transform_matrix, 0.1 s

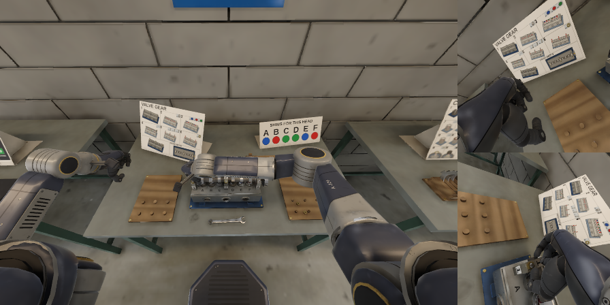R 464 160 146, 0 -1 -100, 69 72 0, 10, tips 11 29 106, 17 65 108, 7 43 74, -10 40 66, -21 39 60. L 449 402 242, 0 0 -100, -100 -1 0, 20, tips 17 -22 106, 17 -72 108, 6 -43 74, -10 -40 66, -22 -39 60. Base. Head 0 49. Camera 115 -1 742, 66 0 -75, 0 -100 0
right matrix: -0.722 0.691 0.003 0.464 0.691 0.722 -0.007 0.160 -0.007 -0.003 -1.000 0.146; gripper: 0.010; thumb: 0.011 0.029 0.106; index: 0.017 0.065 0.108; middle: 0.007 0.043 0.074; ring: -0.010 0.040 0.066; little: -0.021 0.039 0.060
left matrix: 0.011 -1.000 0.001 0.449 -1.000 -0.011 -0.001 0.402 0.001 -0.001 -1.000 0.242; gripper: 0.020; thumb: 0.017 -0.022 0.106; index: 0.017 -0.072 0.108; middle: 0.006 -0.043 0.074; ring: -0.010 -0.040 0.066; little: -0.022 -0.039 0.060
base: 0.000 0.000 0.000
head: 0.001 0.851

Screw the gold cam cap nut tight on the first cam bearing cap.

right matrix: -0.725 0.689 0.001 0.458 0.689 0.725 -0.003 0.156 -0.003 -0.002 -1.000 0.147; thumb: 0.018 0.029 0.106
left matrix: 0.012 -1.000 0.003 0.447 -1.000 -0.012 -0.001 0.404 0.001 -0.003 -1.000 0.242; gripper: 0.021
base: 0.000 0.000 0.002
